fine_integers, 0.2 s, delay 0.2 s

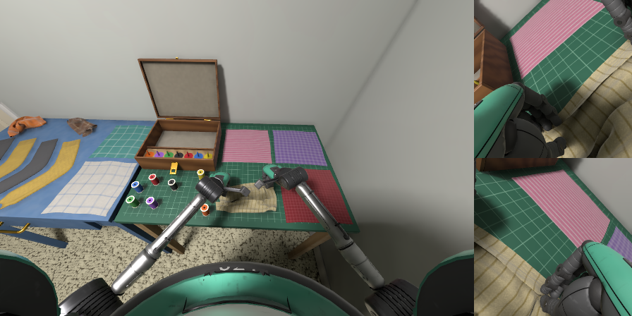R 450 -126 15, 0 3 -100, 97 24 1, 0, tips 15 33 124, 21 46 124, 5 48 125, -12 47 122, -27 49 110. L 414 48 14, -1 -2 -100, -99 11 1, 15, tips 16 -33 123, 21 -62 124, 4 -64 124, -13 -66 122, -27 -68 110. Base. Head 0 48. Camera 90 0 612, 65 0 -76, 0 -100 0
44958,-12623,1540,-19264,-24632,-351,0,1506,3282,12395,2134,4582,12414,458,4817,12461,-1241,4655,12160,-2746,4871,10959,41375,4836,1383,20833,-23259,125,1519,1553,-3276,12323,2114,-6176,12417,391,-6414,12400,-1273,-6646,12153,-2746,-6810,10961,0,0,0,-3,8395

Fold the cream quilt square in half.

45025,-12635,1465,-19265,-24627,-349,0,1610,3830,12271,2077,4267,12306,463,4736,12434,-1241,4648,12160,-2736,4867,10959,41602,4786,1347,20844,-23265,149,2956,1453,-2476,12423,2114,-7076,12617,386,-6855,12634,-1272,-6783,12154,-2741,-6919,10960,0,0,-1,-8,8394
